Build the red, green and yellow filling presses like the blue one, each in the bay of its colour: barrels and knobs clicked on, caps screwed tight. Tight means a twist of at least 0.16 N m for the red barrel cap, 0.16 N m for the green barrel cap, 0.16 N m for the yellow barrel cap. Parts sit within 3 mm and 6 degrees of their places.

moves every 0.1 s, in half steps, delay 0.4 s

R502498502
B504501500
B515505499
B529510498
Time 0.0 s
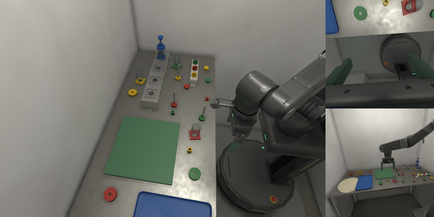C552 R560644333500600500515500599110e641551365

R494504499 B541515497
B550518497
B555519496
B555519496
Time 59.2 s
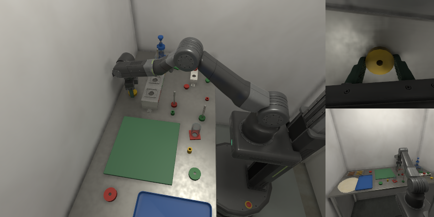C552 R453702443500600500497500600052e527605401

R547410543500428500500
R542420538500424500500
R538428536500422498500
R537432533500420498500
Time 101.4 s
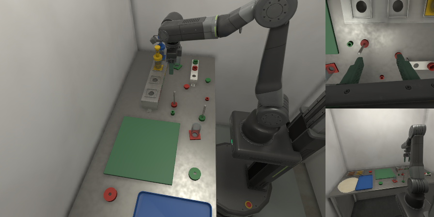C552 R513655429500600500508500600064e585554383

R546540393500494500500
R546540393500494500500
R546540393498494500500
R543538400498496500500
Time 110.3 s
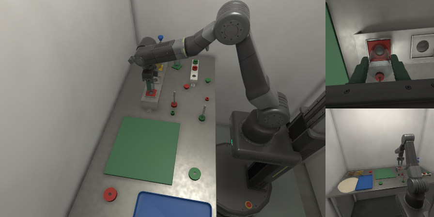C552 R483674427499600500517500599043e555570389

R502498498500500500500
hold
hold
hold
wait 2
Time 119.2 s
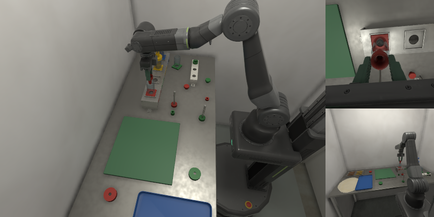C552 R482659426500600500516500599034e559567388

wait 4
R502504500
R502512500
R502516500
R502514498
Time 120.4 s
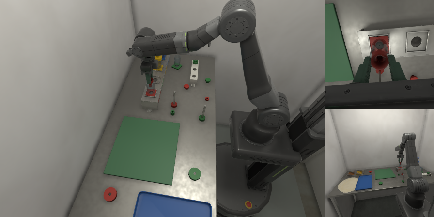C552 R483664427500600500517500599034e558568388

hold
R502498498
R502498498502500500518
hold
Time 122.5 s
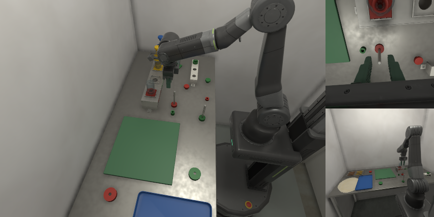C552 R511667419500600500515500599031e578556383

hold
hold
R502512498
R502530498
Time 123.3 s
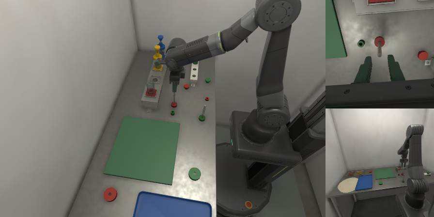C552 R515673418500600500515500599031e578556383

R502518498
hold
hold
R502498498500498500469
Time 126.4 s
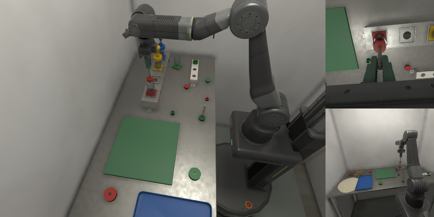C552 R483641427500600500517500599009e565563386

R502510498
R502514498
R502514498
R502514498
R502516498
R502524498
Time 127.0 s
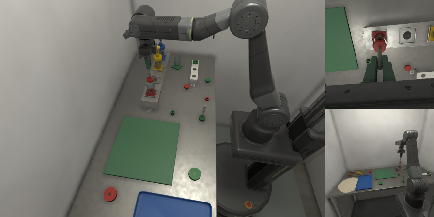C552 R483643427500600500517500599009e564564387

R502534498
R502544498
R502550500
R502544500
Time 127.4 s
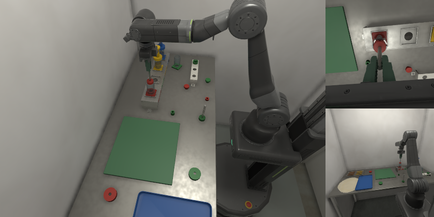C552 R483646427500600500517500599009e563564387

R502530500
R502514498
hold
hold
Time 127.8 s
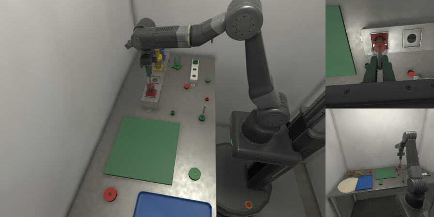C552 R483657427500600500517500599009e561566388

R502498498500500500517
hold
hold
hold
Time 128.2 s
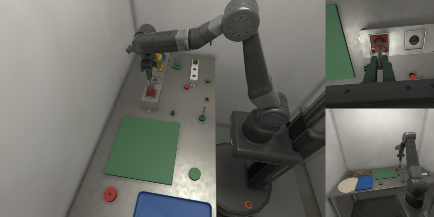C552 R483660427500600500517500599009e560566388

hold
hold
R500496500
R500482500
R502466498
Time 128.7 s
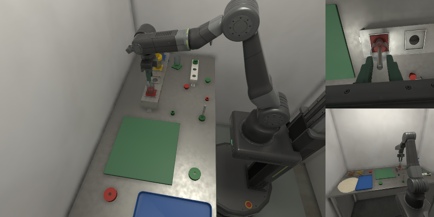C552 R483660426500600500517500599026e560566388

R501448492
R497440481500500500540
R491450462500498500540
R484470442500496500540
R481488429500494500540
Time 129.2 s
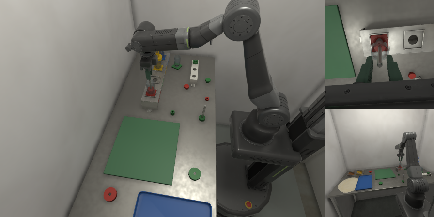C552 R483655426500600500517500599026e562565387

R480502423500492500531
R474518408500488500500
R469530393500486500500
R468540386500484500500
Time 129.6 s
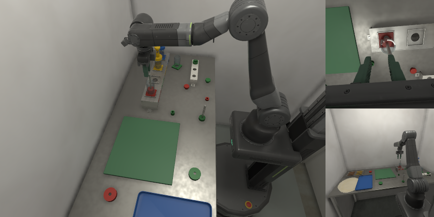C552 R480646417500600500515500599054e563564382

R468548386498482500500
R468550386498480500500
R468550386500480502500
R468548386500480502500
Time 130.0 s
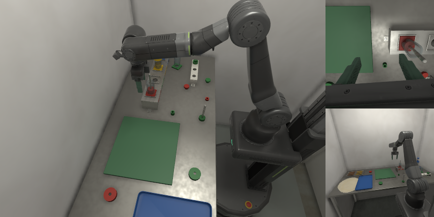C552 R474651396500600501506499600074e559566373

R468548388498480500500
R468550388498480500500
R468550388500480502500
R468548388500480502500
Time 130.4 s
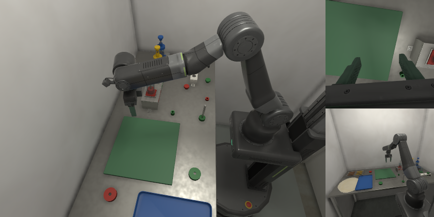C552 R465663368500600501489499599074e552571363

R470548389500480502500
R470548389498482500500
R468548388498482500500
R468550390500484502500
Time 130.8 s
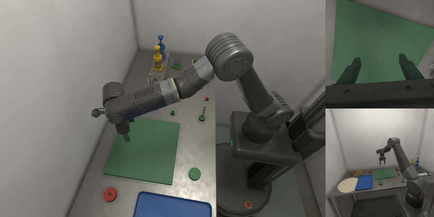C552 R459673347500600501476500597074e543581350

R469548393500486502500
R472544401498488502500
R475540414498492500500
R483528438
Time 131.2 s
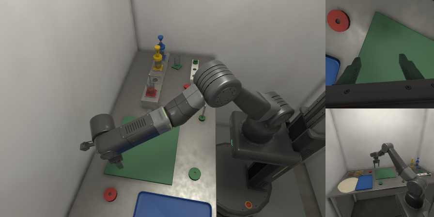C552 R450685319500600501461500592074e536595337

R491520462500498502500
R497508485
hold
hold
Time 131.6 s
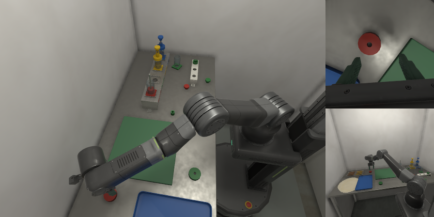C552 R445694300501600500456500590074e530611326

hold
hold
hold
hold
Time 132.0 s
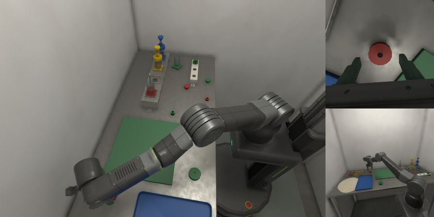C552 R444696298500600500455500589074e530613325

R501498504
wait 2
R504496501
R504506501
R504526501
R502540500
R502540500
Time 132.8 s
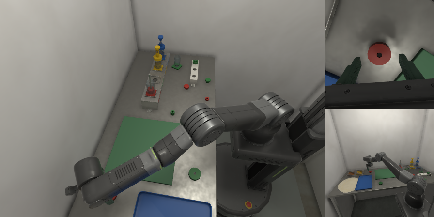C552 R444696298500600500455500589074e530613325

R502528502
hold
hold
R502496500500500500460
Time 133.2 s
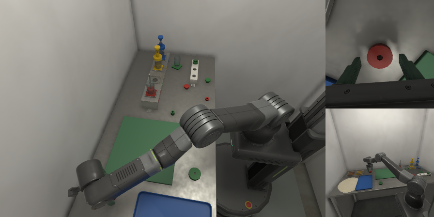C552 R444702298500600500455500589074e529616324

R502498500500500500460
R502498500500500500460
hold
hold
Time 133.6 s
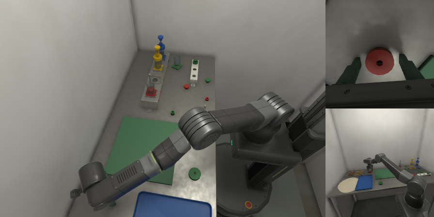C552 R444705298500600500455500589074e529617324

R504498503498500500460
R502498502500500500490
R502498502500500500490
R502498500500500500490
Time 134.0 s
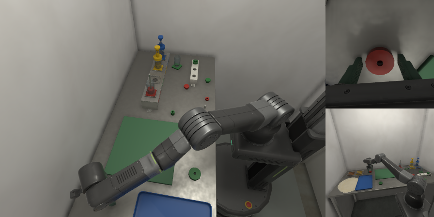C552 R444705298500600500455500589053e529617324

hold
hold
hold
hold
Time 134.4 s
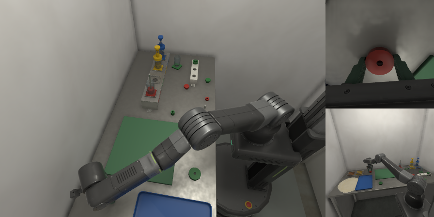C552 R444705298500600500455500589052e528617324

hold
R502482500
R503464505
R509446518500498502500
R515438539500494500500
R522434569500484500500
R529438595500470500500
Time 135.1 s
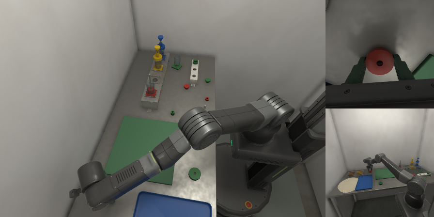C552 R444701298500600500455500589052e529616325

R535442608500458500500
R536446611500452498500
R536450611500446498500
R534450612500442500500
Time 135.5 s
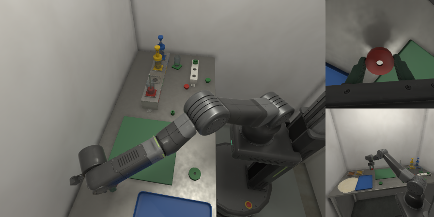C552 R448688312500600500444500583052e534600333

R534448612500436500500
R536448612502432500500
R536450612502430500500
R536450612500430500500
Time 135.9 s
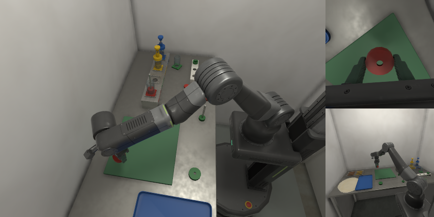C552 R455678336500600499416500555052e541584347

R536450612500430498500
R536448612502428500500
R534450612502428500500
R536450611500432500500
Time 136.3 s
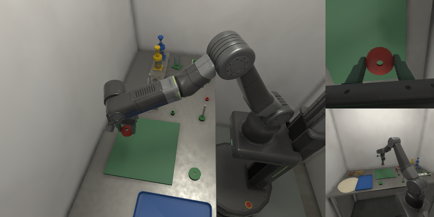C552 R464665363500600499400500500052e549574359

R534450610500434500500
R534450610502438500500
R534454610502442500500
R535460608500448500500
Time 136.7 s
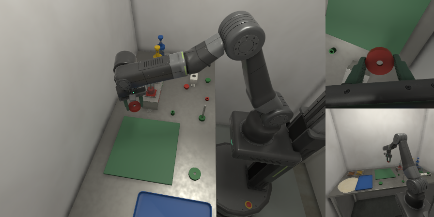C552 R470656384500600500411500455052e557567370

R531474595500458498500
R526488580502468498500
R522504567502478500500
R520514559500484500500
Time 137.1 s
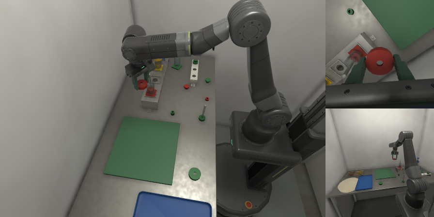C552 R477646408500600500438499422052e562564380

R515524541
R508528522
R505518505
hold
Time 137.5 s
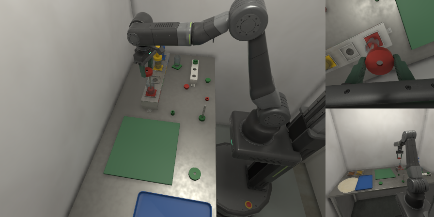C552 R482647424500600500453500411052e563564386

hold
hold
hold
hold
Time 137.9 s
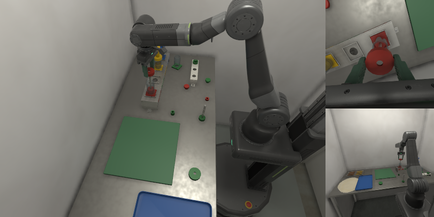C552 R483651427501600500454500411052e562565387

R500500498
R501500496
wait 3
R502504498
R504510499
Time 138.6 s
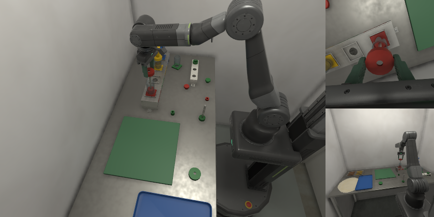C552 R483651426501600500454500411052e562565387

R504514499
R502516498
R502516498
R502518498
R502526500
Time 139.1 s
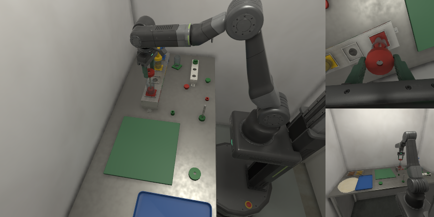C552 R483652426501600500454500411052e562565387

R500536500
R500540500
R502538498
R502530498
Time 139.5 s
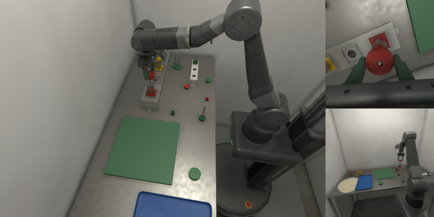C552 R483658426501600500454500411052e560566388

R502522498
R502512500
hold
hold
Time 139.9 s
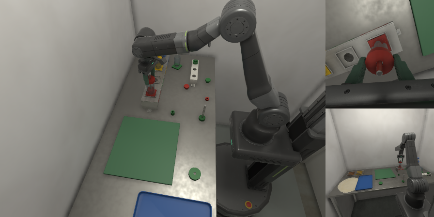C552 R483665426501600500454500411052e558568388

R500510500498520500500
R498510500498542500500
R500508498498552498500
R503504496500554500500
